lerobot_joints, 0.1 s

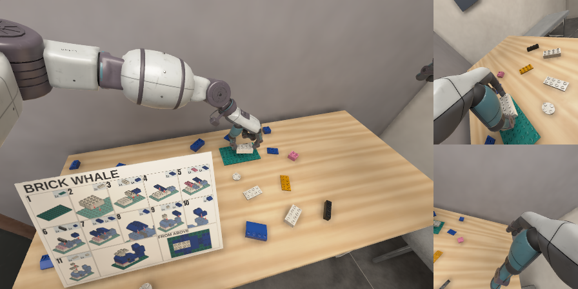R joints 90 69 -29 118 -109 95 -144, 655 -397 403, 0 0 -100, 100 0 0, 119, tips 21 -14 152, 30 130 154, 6 130 155. L joints 124 35 -114 97 111 -34 -31, 723 -1 81, 0 -1 -100, -19 98 -1, 36, tips 21 -20 153, 21 -97 154, 9 -55 79. Torso joints 403. Base. Head 11 46. Camera 226 15 594, 68 13 -72, 19 -98 0
{"right_j1.pos": 89.9, "right_j2.pos": 69.0, "right_j3.pos": -28.9, "right_j4.pos": 118.0, "right_j5.pos": -109.0, "right_j6.pos": 95.2, "right_j7.pos": -143.7, "right_grip.pos": 100, "right_thumb_x.pos": 21.3, "right_thumb_y.pos": -13.6, "right_thumb_z.pos": 151.9, "right_index_x.pos": 29.9, "right_index_y.pos": 129.6, "right_index_z.pos": 153.6, "right_middle_x.pos": 5.7, "right_middle_y.pos": 130.2, "right_middle_z.pos": 154.5, "left_j1.pos": 124.5, "left_j2.pos": 35.0, "left_j3.pos": -113.8, "left_j4.pos": 96.8, "left_j5.pos": 111.1, "left_j6.pos": -34.2, "left_j7.pos": -31.2, "left_grip.pos": 30, "left_thumb_x.pos": 21.5, "left_thumb_y.pos": -19.9, "left_thumb_z.pos": 153.1, "left_index_x.pos": 21.1, "left_index_y.pos": -97.2, "left_index_z.pos": 154.3, "left_middle_x.pos": 8.8, "left_middle_y.pos": -55.2, "left_middle_z.pos": 78.6, "t1.pos": 402.9, "forward.pos": 0.0, "left.pos": 0.0, "turn_left.pos": 0.0, "pan.pos": 10.8, "tilt.pos": 46.2}

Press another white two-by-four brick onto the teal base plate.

{"right_j1.pos": 89.7, "right_j2.pos": 69.1, "right_j3.pos": -28.9, "right_j4.pos": 118.0, "right_j5.pos": -109.1, "right_j6.pos": 95.1, "right_j7.pos": -143.6, "right_grip.pos": 100, "right_thumb_x.pos": 21.2, "right_thumb_y.pos": -13.5, "right_thumb_z.pos": 151.9, "right_index_x.pos": 30.0, "right_index_y.pos": 129.5, "right_index_z.pos": 153.6, "right_middle_x.pos": 5.7, "right_middle_y.pos": 130.2, "right_middle_z.pos": 154.5, "left_j1.pos": 128.1, "left_j2.pos": 32.2, "left_j3.pos": -119.5, "left_j4.pos": 97.8, "left_j5.pos": 103.1, "left_j6.pos": -27.0, "left_j7.pos": -14.0, "left_grip.pos": 18, "left_thumb_x.pos": 23.3, "left_thumb_y.pos": -49.4, "left_thumb_z.pos": 147.0, "left_index_x.pos": 25.1, "left_index_y.pos": -68.3, "left_index_z.pos": 148.4, "left_middle_x.pos": 8.8, "left_middle_y.pos": -55.3, "left_middle_z.pos": 78.6, "t1.pos": 404.0, "forward.pos": 0.0, "left.pos": -0.1, "turn_left.pos": 0.0, "pan.pos": 10.7, "tilt.pos": 46.3}
